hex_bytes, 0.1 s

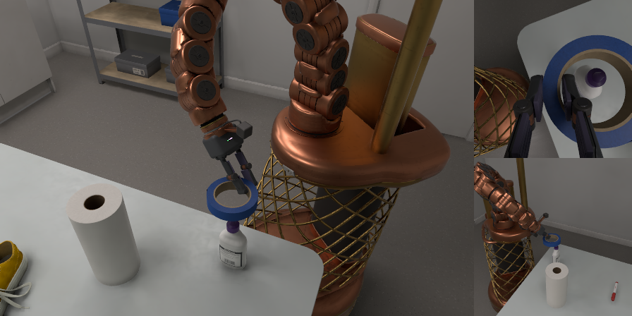R 24 574 580, 46 78 -43, -68 0 -73, 20. Camera 1534, 0 65 76, 100 -1 0

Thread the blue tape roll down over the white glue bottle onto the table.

7D083489A800800800FFF
